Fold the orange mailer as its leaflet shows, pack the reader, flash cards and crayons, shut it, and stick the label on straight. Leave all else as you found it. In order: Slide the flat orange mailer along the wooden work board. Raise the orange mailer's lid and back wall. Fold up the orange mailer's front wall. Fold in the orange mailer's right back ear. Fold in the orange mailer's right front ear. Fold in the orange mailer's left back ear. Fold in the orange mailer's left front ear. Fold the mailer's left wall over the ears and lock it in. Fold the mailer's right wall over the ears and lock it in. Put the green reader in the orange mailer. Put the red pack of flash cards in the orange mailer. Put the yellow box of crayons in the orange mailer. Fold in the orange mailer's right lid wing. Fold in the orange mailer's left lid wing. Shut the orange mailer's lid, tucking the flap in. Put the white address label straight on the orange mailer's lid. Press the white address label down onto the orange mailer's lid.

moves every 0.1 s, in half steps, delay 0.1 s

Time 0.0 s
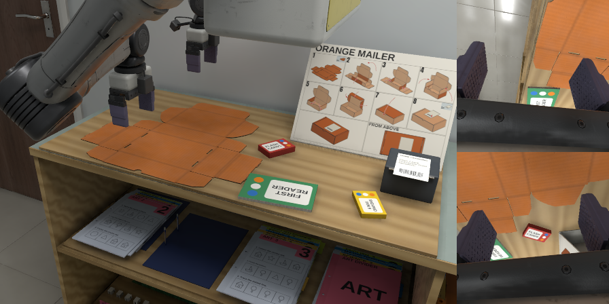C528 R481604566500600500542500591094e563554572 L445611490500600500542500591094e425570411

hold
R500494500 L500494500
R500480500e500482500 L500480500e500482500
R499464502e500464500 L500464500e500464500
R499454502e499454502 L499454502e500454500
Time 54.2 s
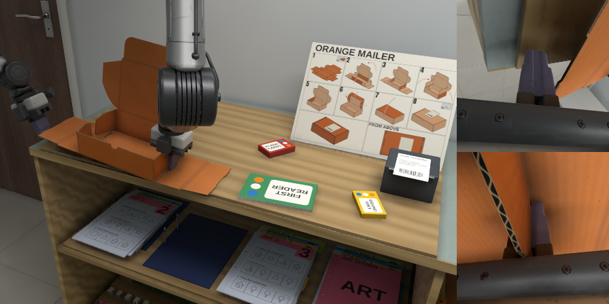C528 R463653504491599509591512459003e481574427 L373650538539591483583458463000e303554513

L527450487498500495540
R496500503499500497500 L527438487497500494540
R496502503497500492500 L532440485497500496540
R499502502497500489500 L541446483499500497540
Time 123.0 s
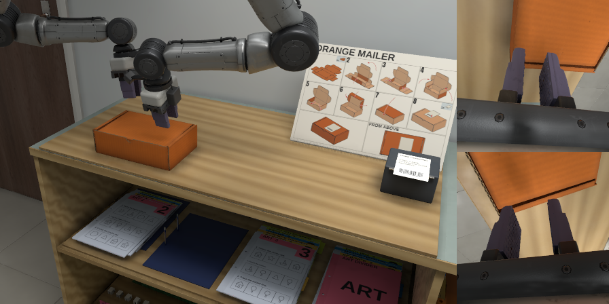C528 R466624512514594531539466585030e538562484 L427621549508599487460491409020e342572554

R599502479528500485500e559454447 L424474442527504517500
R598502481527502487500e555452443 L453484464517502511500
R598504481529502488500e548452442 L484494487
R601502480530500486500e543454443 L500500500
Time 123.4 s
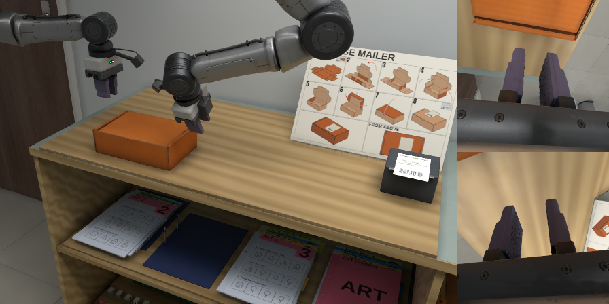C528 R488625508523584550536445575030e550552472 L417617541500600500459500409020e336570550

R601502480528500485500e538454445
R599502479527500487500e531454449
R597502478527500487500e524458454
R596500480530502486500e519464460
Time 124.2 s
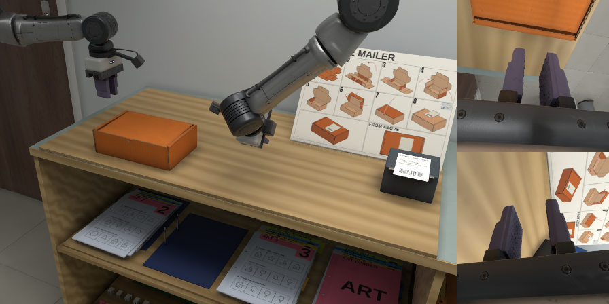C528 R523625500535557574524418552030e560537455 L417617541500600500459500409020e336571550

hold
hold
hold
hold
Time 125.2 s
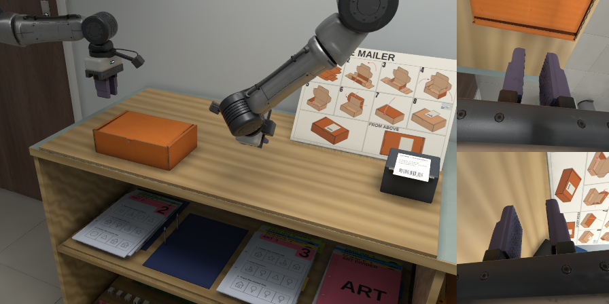C528 R522625500535558574525418552030e560537455 L417617540500600500459500409020e336571550

B500480500
B500470500
B500460500
B500452500
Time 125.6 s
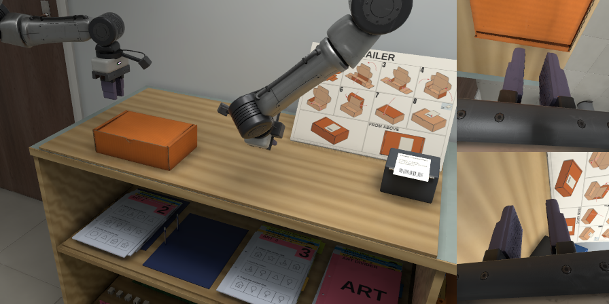C528 R533625495535557574525418552030e571537450 L428617535500600500459500409020e347571545

B500445500
B500440500
B500436500
B500434500
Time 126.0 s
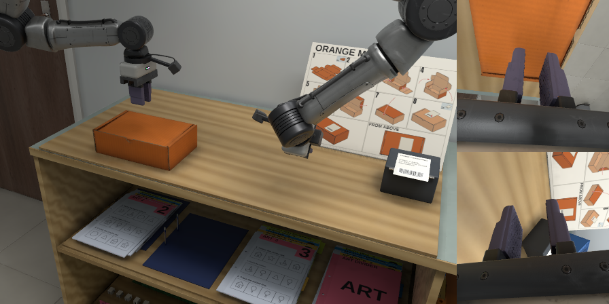C528 R557625484535557574525418552030e594537439 L452617524500600500459500409020e371571534

B500434500
B500435500
B500438500
B500442500
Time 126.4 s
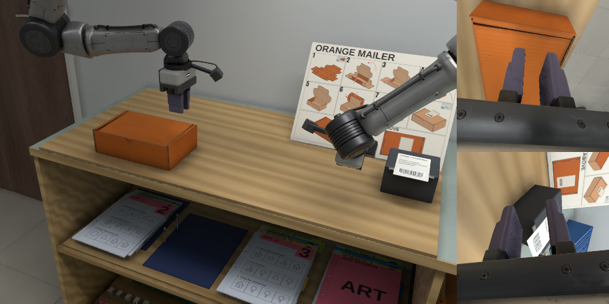C528 R584625472535557574524418552030e620537427 L478617512500600500459500409020e397571522

B500448500
B500456500
B500465500
B500475500
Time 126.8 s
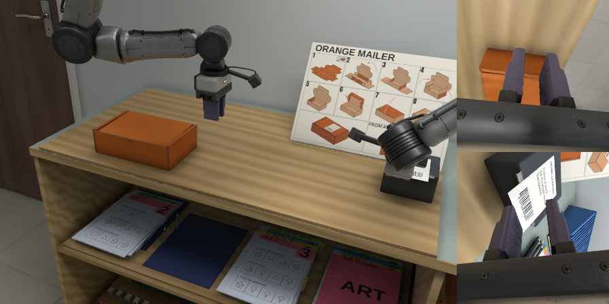C528 R601625464535557574524418552030e639537419 L495617504500600500459500409020e415571513

B500485500
hold
hold
R496504503503500499500 B500500500
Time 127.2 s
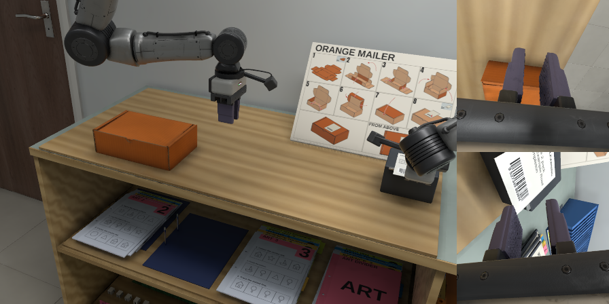C528 R605625462535558574525418552030e642537417 L500617502500600500459500409020e419571512

R496518500515500492500
R492534498528500485500
R486538502535500484500
R490532506535500484500
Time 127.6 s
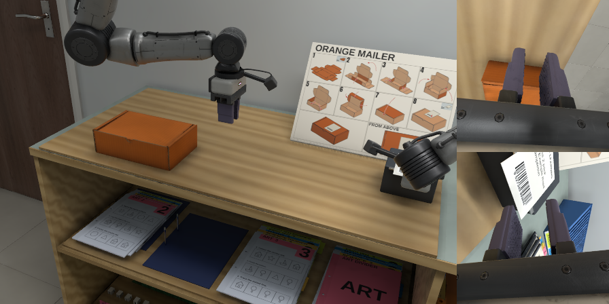C528 R604630462539544581518410540030e635548419 L500617502500600500459500409020e419571512

R501522512527500487500
R506514519518500491500
R510510523
R512508524
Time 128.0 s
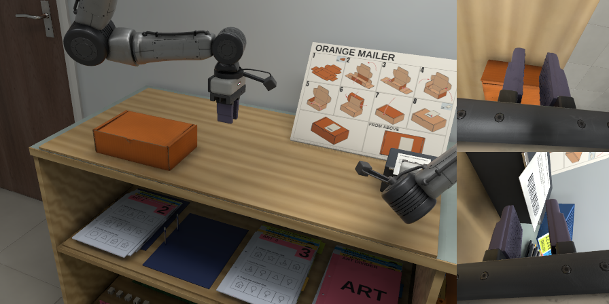C528 R604634465541524588511403522030e630555421 L500617502500600500459500409020e419571512

R508506515500500500500e502500514
R502502505
hold
R501500498500500500470
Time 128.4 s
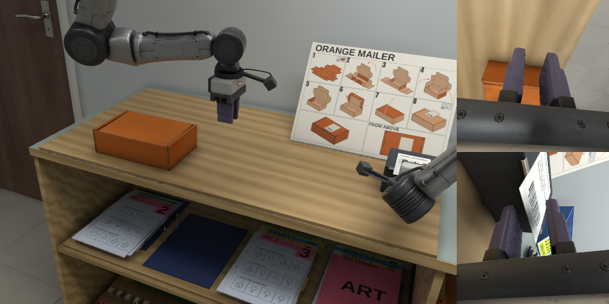C528 R605635468541524588511403522030e630555423 L500617502500600500459500409020e419571512

hold
hold
hold
hold
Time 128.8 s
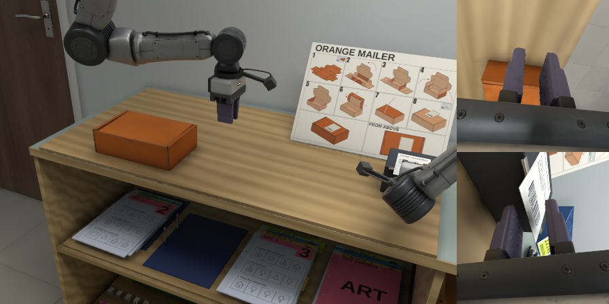C528 R605635468541524588510403522015e630555423 L500617502500600500459500409020e419571512

hold
hold
hold
hold
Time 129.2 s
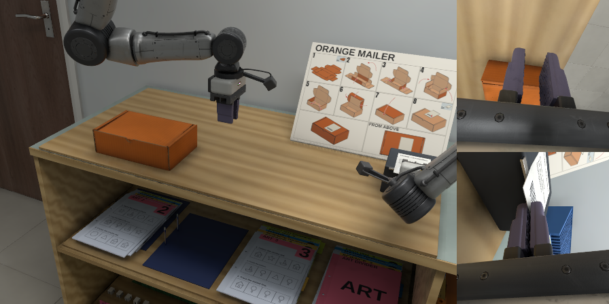C528 R605635468541523588510403521002e630555423 L500617502500600500459500409020e419571512

R500504500497500501500
hold
hold
R496498491500500500500
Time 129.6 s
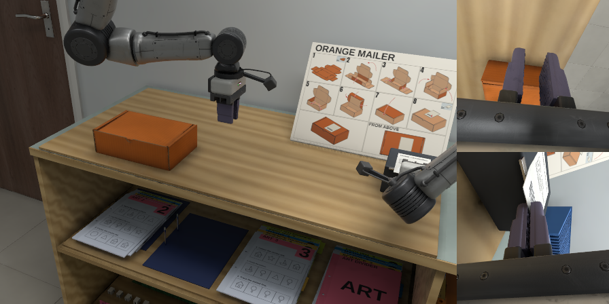C528 R605635468541523588510403521001e630555423 L500617502500600500459500409020e419571512

R493492483503500499500
R487488473503500499500
R484480467504500497500
R482470475505500498500
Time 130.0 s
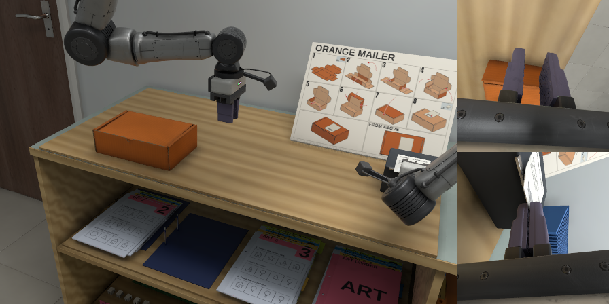C528 R603632464541520589508402518000e630555420 L500617502500600500459500409020e419571512

R478466477
R467462472503498499500e501490467
R459458470
R457458471500498500500
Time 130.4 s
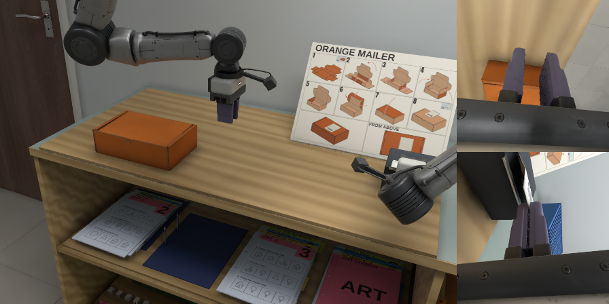C528 R597625458541518589508402516000e630553414 L500617502500600500459500409020e419571512

R458460476500498500500e498492465
R474474484e496496469
hold
hold
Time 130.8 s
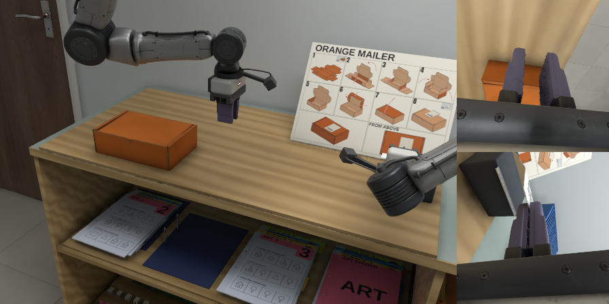C528 R590618454540518590507402517000e630552409 L500618502500600500459500409020e419571512

hold
R501502498500498500500
B500505500
R500500500 B500513500
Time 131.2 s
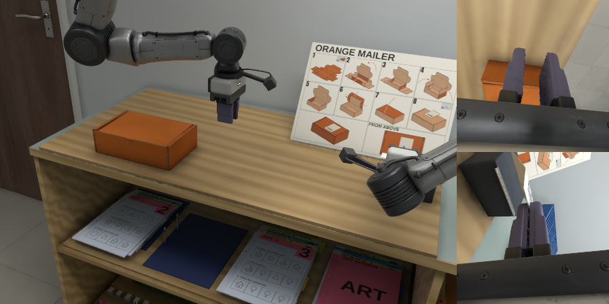C528 R591618454540518590507402516000e629552409 L500617502500600500459500409020e418571512

B500523500
B500532500
B500541500
B500548500
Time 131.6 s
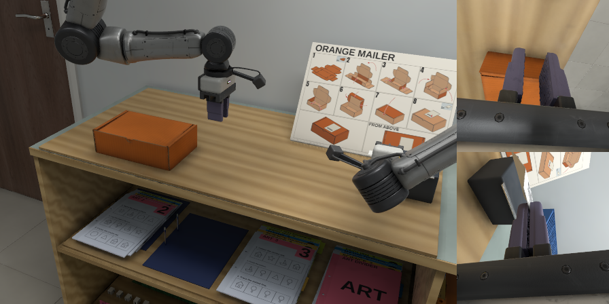C528 R578618459539518590507402516000e617552415 L488617508500600500459500409020e406571518

B500554500
B500560500
B500564500
B500566500
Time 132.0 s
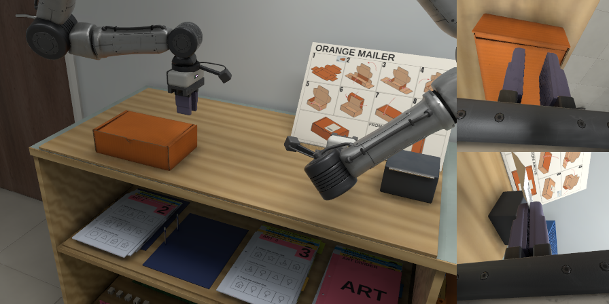C528 R558618469539518590507402516000e594552426 L467617517500600500459500409020e383571528

B500568500
B500568500
B500567500
B500564500
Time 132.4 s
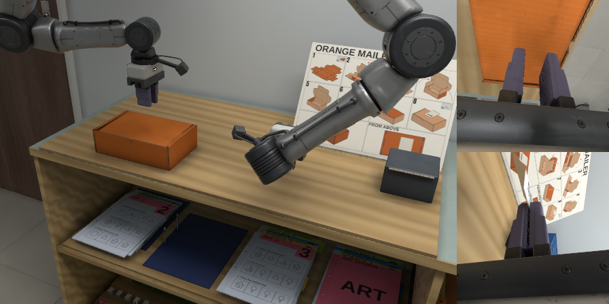C528 R527618483539518590507402516000e567552438 L436617531500600500459500409020e356571541

B500560499
B500555499
B500550500
B500542500
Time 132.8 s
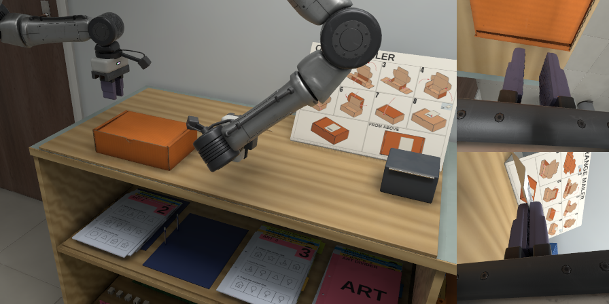C528 R507618492540518590507402516000e544552449 L416617541500600500459500409020e333571552

B500534500
B500525500
B500516500
hold
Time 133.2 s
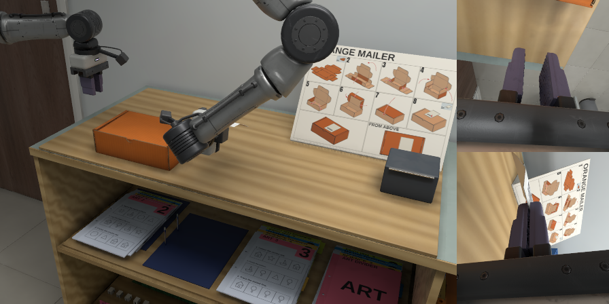C528 R494618498540518590507402516000e534552454 L404617547500600500459500409020e322571557

hold
hold
hold
hold
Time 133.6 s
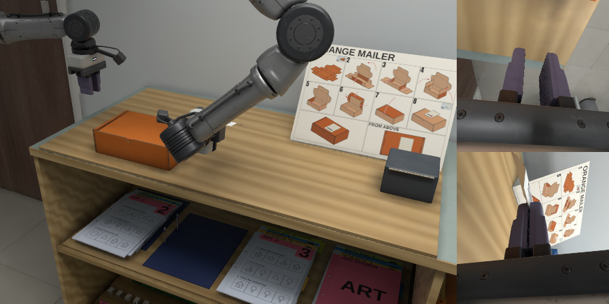C528 R494618498540518590507402516000e534552454 L404617547500600500459500409020e323571557

hold
hold
R459504517 L536502492
R417506534 L574506484
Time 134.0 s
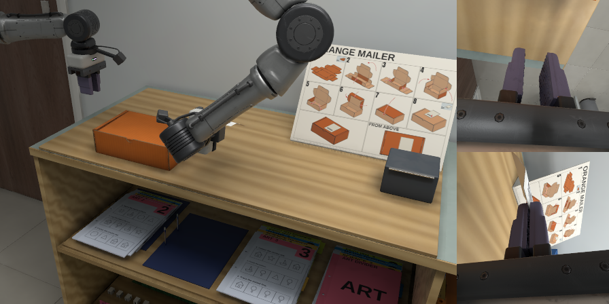C528 R491618500539518590507402516000e532554454 L406618546500600500459500409020e325572556

R403506540e445560528 L588506483
R404508538 L586506482
R404508538e433554508 L586506482
R402508537e428550503 L586506482
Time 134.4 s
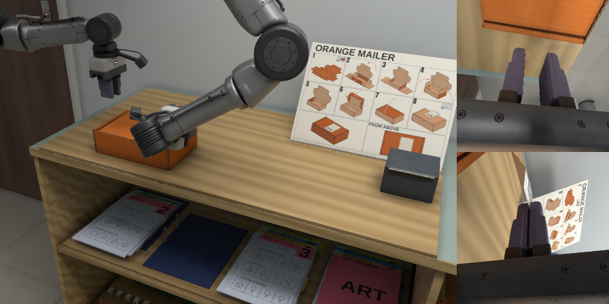C528 R472620507540518590507402516000e519566459 L423619543499600500458500409020e345579553

R404508538e425548518 L586506482
R405508539500500500500e425544526 L584506481
R414512534e428540526 L586506482
R427518527e436532523 L579510483500498500500
